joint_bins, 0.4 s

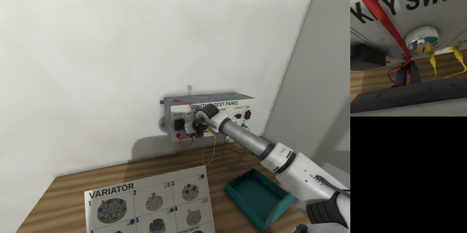R joints 77 102 -72 109 -88 69 25, 788 -129 285, 60 12 -79, 21 -98 1, 12. Torso joints 666. Base. Camera 261 -7 632, 91 -6 -41, -7 -100 0

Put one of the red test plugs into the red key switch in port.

122 128 125 121 127 127 127 0 128 128 128 128
